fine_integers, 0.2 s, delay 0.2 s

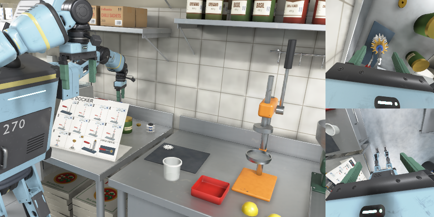R 428 -52 491, 0 0 -100, 0 -100 0, 110. L -19 848 167, -1 0 -100, 23 -97 0, 74. Base. Camera 1030 -730 684, -40 87 -29, 90 43 5
42844,-5210,49080,-31390,12,-17,11000,-1931,84795,16666,-31185,-3654,104,7395,0,0,0

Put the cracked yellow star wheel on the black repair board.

42866,-5208,49068,-31392,11,-14,11000,-1941,84771,13650,-31182,-3667,119,7395,3,-2,0
